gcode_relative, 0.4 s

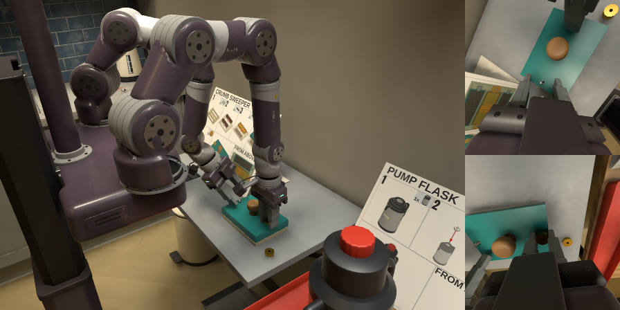R 371 -148 56, 1 0 -100, 8 -100 0, 24. L 358 -6 69, 44 -30 -84, -88 -35 -33, 46. Base. Camera -107 -775 673, 45 76 -46, 85 -53 -5

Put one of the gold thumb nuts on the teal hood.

T1 G91 G1 X3.7 Y-0.2 Z0.0 A0.0 B0.1 C-0.4 S14.8
